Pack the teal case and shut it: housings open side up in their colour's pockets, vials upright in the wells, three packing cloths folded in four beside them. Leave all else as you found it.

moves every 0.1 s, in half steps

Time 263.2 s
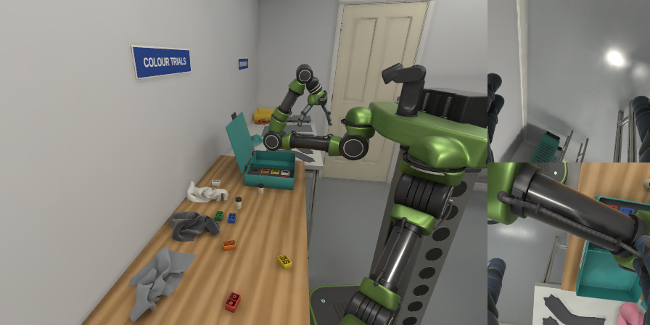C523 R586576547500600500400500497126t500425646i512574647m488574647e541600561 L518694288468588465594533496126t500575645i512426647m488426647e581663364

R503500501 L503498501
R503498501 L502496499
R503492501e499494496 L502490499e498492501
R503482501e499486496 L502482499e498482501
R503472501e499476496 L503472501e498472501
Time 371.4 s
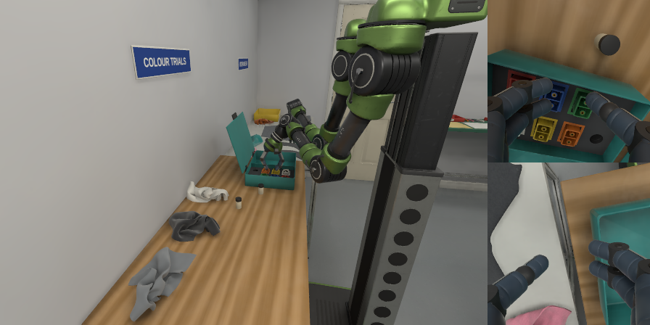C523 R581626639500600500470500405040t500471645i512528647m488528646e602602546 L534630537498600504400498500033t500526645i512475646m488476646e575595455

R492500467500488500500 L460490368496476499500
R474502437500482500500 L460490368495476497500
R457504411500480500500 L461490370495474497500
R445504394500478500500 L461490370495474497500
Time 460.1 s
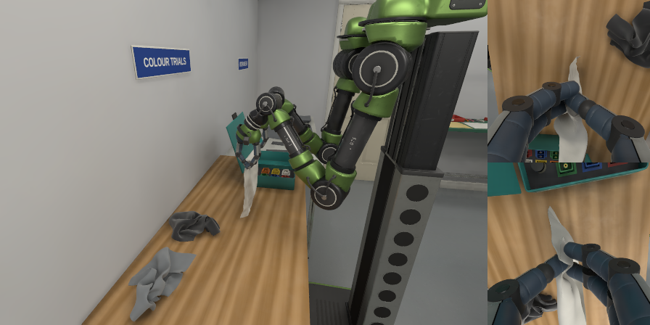C523 R517597524500600501596500470000t500491645i512504647m488503647e595602521 L503595466500600500402500522000t500505645i512502645m488493648e569601426

Re534464502 Le527466479
Re536458501 Le531460478
Re539456502 Le530458476
Re536454501 Le531456478
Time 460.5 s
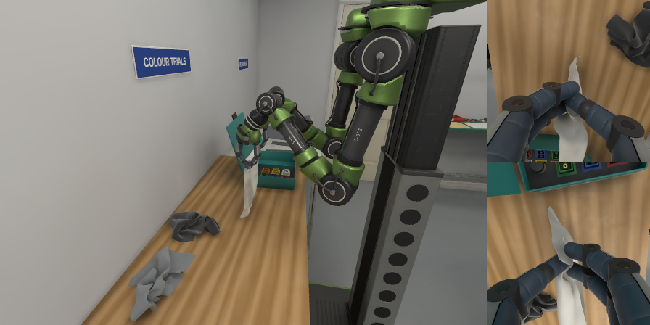C523 R517597524500600501596500471000t500491645i512504647m488503647e601595521 L504595466500600500402500522000t500505645i512502645m488493648e574594423

Re534454502 Le529456478
Re530458501 Le526460481
Re523464501 Le520464485
R502498499e517470501 Le515472489
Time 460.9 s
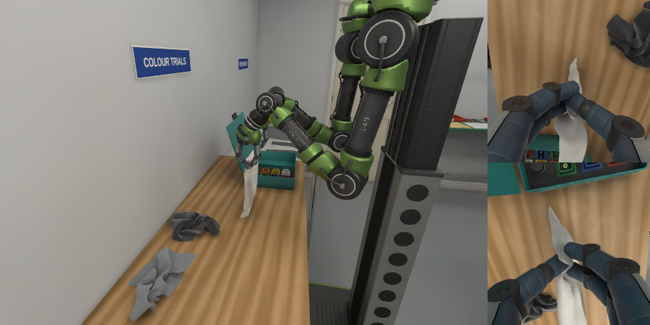C523 R517597524500600501596500470000t500491645i512504647m488503647e606588522 L504595466500600500402500522000t500505645i512502645m488493648e578587420

Re511480501 L501498497
hold
hold
hold
hold
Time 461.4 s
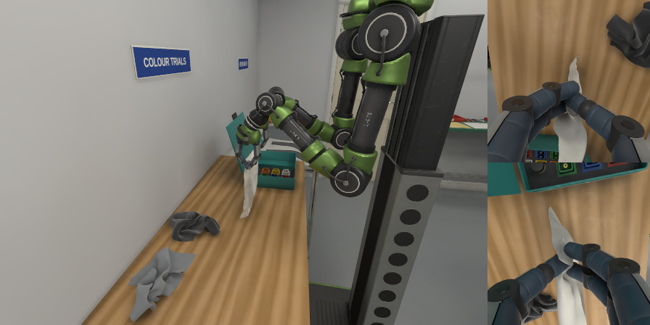C523 R517597524500600501596500471000t500491645i512504647m488503647e608585522 L503595466500600500402500522000t500505645i512502645m488493648e580585419

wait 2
R511498494 L511498496
R520498490 L522498491
R534498483 L537500484
R544500480 L545502477
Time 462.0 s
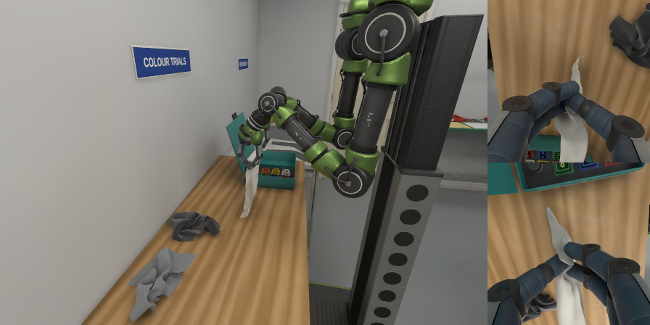C523 R519597523500600501596501471000t500491645i512504647m488503647e610585522 L506595465500600500402500522000t500505645i512502645m488493648e582585417

R552500477 L549502476
R552500477 L552504477
R550502480497500499500 L550506480
R549504482 L549508482
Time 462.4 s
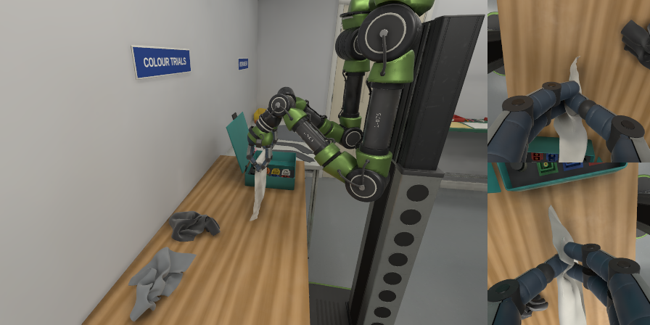C523 R526597519500600501596501471000t500491645i512504647m488503647e619585523 L513595461500600500402500522000t500505645i512502645m488493648e589585411

R548504485 L547510483
R548504485 L547510483
R548508485 L550512484
R550512486 L550516486502500499500
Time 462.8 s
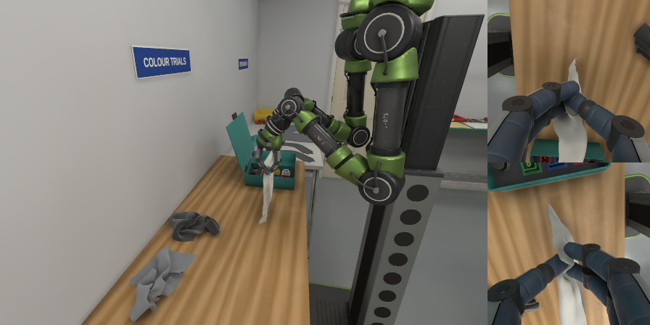C523 R535599516500600500596500471000t500491645i512504647m488503647e627584525 L522598458500600500402500522000t500505645i512502645m488493648e596584405

R549520489500498500500 L551524488
R545528490 L545528490
R529528493 L529528493
R512524498 L510524499
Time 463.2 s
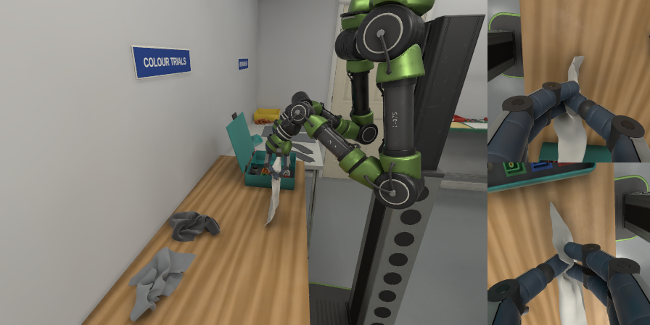C523 R543603515500600500596500471000t500491645i512504647m488503647e636582528 L530602456500600500402500522000t500505645i512502645m488493648e603582397

R489518504 L488518502
R471514507 L471514507
R452510509 L455510510
R445510511 L445510511
